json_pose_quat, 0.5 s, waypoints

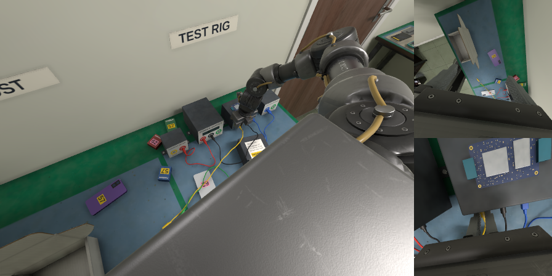R 439 -508 44, 15 -2 -99, -16 -99 0, 11. L 477 281 482, 0 0 -100, 76 -65 0, 110. Base. Camera 102 -42 771, 43 -34 -84, -62 -79 0
{"right": {"position": [0.439, -0.508, 0.044], "rotation": [0.006, 0.994, -0.079, 0.075], "gripper": 0.011}, "left": {"position": [0.477, 0.281, 0.482], "rotation": [0.002, 0.908, 0.418, 0.002], "gripper": 0.110}, "base": [0.000, 0.000, 0.000]}

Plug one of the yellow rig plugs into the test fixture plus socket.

{"right": {"position": [0.442, -0.508, 0.041], "rotation": [0.007, 0.994, -0.079, 0.070], "gripper": 0.000}, "left": {"position": [0.480, 0.280, 0.481], "rotation": [0.001, 0.908, 0.418, 0.001]}, "base": [0.000, 0.000, 0.002]}
